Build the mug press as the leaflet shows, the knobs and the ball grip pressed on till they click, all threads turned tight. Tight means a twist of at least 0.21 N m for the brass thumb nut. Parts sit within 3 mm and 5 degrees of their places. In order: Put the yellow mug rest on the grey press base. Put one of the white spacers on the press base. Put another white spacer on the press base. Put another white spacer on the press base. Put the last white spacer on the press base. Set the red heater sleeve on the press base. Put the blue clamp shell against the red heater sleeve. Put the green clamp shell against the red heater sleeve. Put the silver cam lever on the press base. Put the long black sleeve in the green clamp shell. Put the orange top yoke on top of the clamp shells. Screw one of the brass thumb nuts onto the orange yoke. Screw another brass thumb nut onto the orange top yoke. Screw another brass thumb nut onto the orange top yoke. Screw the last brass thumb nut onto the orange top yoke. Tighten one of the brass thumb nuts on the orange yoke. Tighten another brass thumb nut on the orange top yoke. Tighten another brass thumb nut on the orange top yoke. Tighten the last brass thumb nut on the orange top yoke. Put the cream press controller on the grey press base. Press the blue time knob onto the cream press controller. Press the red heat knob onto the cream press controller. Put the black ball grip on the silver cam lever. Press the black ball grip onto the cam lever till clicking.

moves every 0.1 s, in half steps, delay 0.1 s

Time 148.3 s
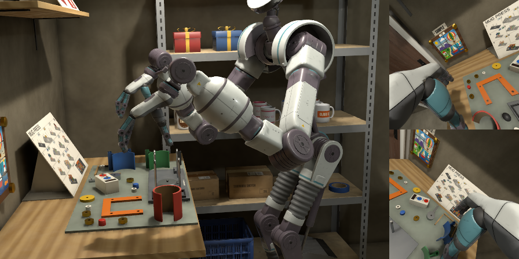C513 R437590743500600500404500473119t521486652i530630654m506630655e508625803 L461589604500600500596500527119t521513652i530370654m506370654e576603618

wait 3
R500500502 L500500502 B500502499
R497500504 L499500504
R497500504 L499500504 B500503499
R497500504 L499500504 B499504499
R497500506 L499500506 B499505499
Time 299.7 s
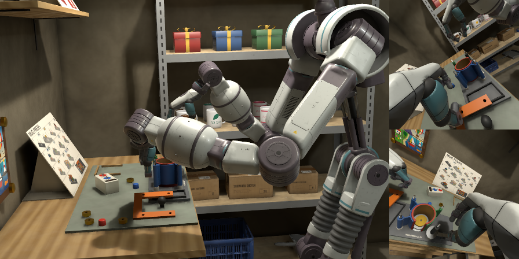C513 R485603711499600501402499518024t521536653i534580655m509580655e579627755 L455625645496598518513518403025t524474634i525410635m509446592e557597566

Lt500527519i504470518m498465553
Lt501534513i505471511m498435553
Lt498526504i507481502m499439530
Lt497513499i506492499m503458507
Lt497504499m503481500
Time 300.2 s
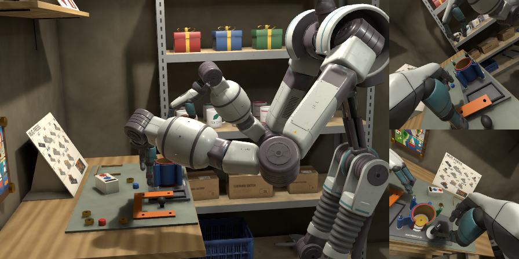C513 R485603711499600501402499518024t521536653i534580655m509580655e579627755 L455625645496598518513518403108t524510653i530374655m506389655e557597566

hold
R504500503500498500500 L500500500498498500500t500497501i500504501m501503500
R518494515500488500500 L497496495498484498500t500494501i500508501m500509500
R537490532500478500500 L494492489497468495500t500491501i500510501m500512500
R557492550500466500500 L493492483497456493500t500490500i500510500m500511500
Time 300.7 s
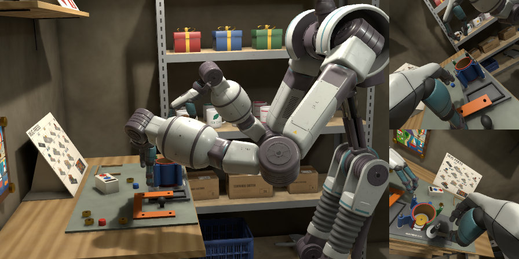C513 R487602713499600501401499513024t521536653i534580655m509580655e582627759 L455625644496599516520517404111t522509653i533377655m509377655e559597564

R566498557500460500500 L493494483497452493500t500490500i500510500m500511500
R560506553500464500500 L493500481497452493500t500490500i500510500m500511500
R546510540498472498500 L491502480499452494500t500489500i500510500m500511500
R525508522498484498500 L489506480499450494500t500489500i500510500m500511500
L489508480499450492500t500489500i500510500m500511500
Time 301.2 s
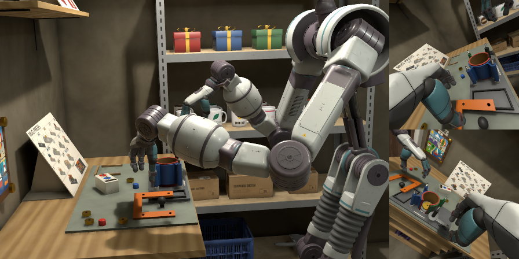C513 R500602724499600501401499485024t521536653i534580655m509580655e596626773 L453624640497599513556513418081t522494653i533392655m509393655e564599561

L489508480499450492500t500490500i500510500m500511500
L489510480499450494500t500490500i500511500m500505500
L491512480501450494500t500491500i500505500m500505500
L491512480501452494500t500498500i500505500m500504500
L491518480501452492500t500497500m500503500
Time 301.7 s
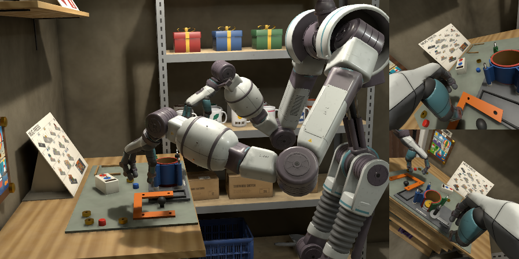C513 R501603725499600501401499483024t521536653i534580655m509580655e598626774 L450626634498599513589507455049t522477653i533408655m509407655e571605563

L491520480503450494500i500503499
L491528480503450494500t500490499i500505499m500505499
L491536480503452494500t500498500i500499500m501500500
L492550485503458494500i500498500m500499500
L494560487501466496500
